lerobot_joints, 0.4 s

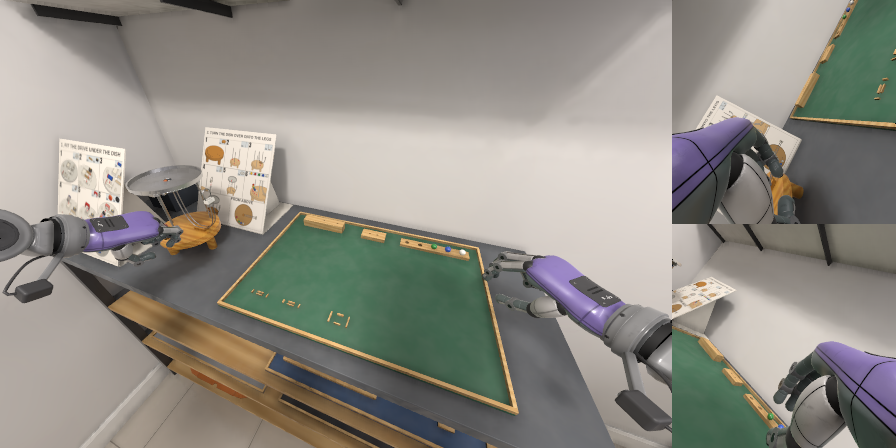R joints 88 67 -72 121 38 -14 38, 535 -109 113, 44 43 -79, 57 54 62, 26, tips 15 26 124, 24 67 125, 6 68 125, -10 40 66. L joints 107 128 -92 120 107 -21 -46, 340 526 107, 35 27 -90, -91 35 -25, 12, tips 17 -28 106, 17 -66 108, 6 -43 74, -10 -40 66. Torso joints 387. Base. Head 26 36. Camera 179 38 433, 73 35 -58, 43 -90 0
{"right_j1.pos": 87.8, "right_j2.pos": 67.3, "right_j3.pos": -72.0, "right_j4.pos": 121.0, "right_j5.pos": 37.6, "right_j6.pos": -13.7, "right_j7.pos": 37.7, "right_grip.pos": 27, "right_thumb_x.pos": 14.8, "right_thumb_y.pos": 26.4, "right_thumb_z.pos": 124.4, "right_index_x.pos": 23.6, "right_index_y.pos": 66.6, "right_index_z.pos": 124.9, "right_middle_x.pos": 5.9, "right_middle_y.pos": 67.6, "right_middle_z.pos": 124.7, "right_ring_x.pos": -9.8, "right_ring_y.pos": 40.4, "right_ring_z.pos": 65.9, "left_j1.pos": 106.8, "left_j2.pos": 127.8, "left_j3.pos": -92.5, "left_j4.pos": 120.3, "left_j5.pos": 107.0, "left_j6.pos": -20.8, "left_j7.pos": -45.9, "left_grip.pos": 13, "left_thumb_x.pos": 17.2, "left_thumb_y.pos": -27.6, "left_thumb_z.pos": 106.3, "left_index_x.pos": 17.4, "left_index_y.pos": -66.2, "left_index_z.pos": 108.1, "left_middle_x.pos": 6.5, "left_middle_y.pos": -43.5, "left_middle_z.pos": 74.1, "left_ring_x.pos": -9.7, "left_ring_y.pos": -40.1, "left_ring_z.pos": 65.6, "t1.pos": 387.0, "forward.pos": 0.0, "left.pos": 0.0, "turn_left.pos": 0.0, "pan.pos": 25.7, "tilt.pos": 35.5}

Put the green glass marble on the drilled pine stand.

{"right_j1.pos": 87.8, "right_j2.pos": 67.2, "right_j3.pos": -72.1, "right_j4.pos": 120.9, "right_j5.pos": 37.6, "right_j6.pos": -13.7, "right_j7.pos": 37.7, "right_grip.pos": 27, "right_thumb_x.pos": 15.2, "right_thumb_y.pos": 26.3, "right_thumb_z.pos": 123.9, "right_index_x.pos": 23.6, "right_index_y.pos": 66.8, "right_index_z.pos": 125.0, "right_middle_x.pos": 5.9, "right_middle_y.pos": 67.8, "right_middle_z.pos": 124.8, "right_ring_x.pos": -9.8, "right_ring_y.pos": 40.3, "right_ring_z.pos": 66.6, "left_j1.pos": 94.6, "left_j2.pos": 117.5, "left_j3.pos": -81.1, "left_j4.pos": 130.6, "left_j5.pos": 66.4, "left_j6.pos": -23.9, "left_j7.pos": 8.3, "left_grip.pos": 13, "left_thumb_x.pos": 17.0, "left_thumb_y.pos": -27.4, "left_thumb_z.pos": 106.3, "left_index_x.pos": 17.6, "left_index_y.pos": -66.4, "left_index_z.pos": 108.0, "left_middle_x.pos": 6.5, "left_middle_y.pos": -43.5, "left_middle_z.pos": 74.3, "left_ring_x.pos": -9.8, "left_ring_y.pos": -40.4, "left_ring_z.pos": 65.0, "t1.pos": 386.9, "forward.pos": 0.1, "left.pos": 0.1, "turn_left.pos": 0.0, "pan.pos": 25.5, "tilt.pos": 35.5}
